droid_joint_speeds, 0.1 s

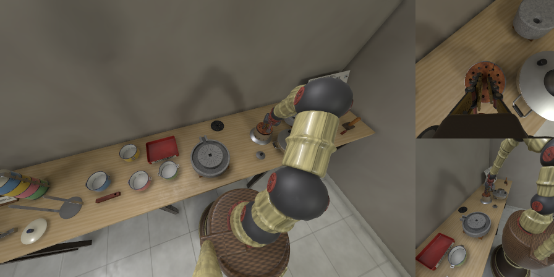R joints 31 14 41 89 -1 11 1, 595 -336 139, 36 -22 -91, -52 -85 0, 13. Torso joints 245. Head -9 57. Camera 47 177 943, 53 -8 -84, -15 -99 0

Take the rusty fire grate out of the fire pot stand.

[-0.19, -0.06, -0.17, -0.05, -0.14, 0.36, 0.14, 1.00, 0.000, 0.00, 0.00]
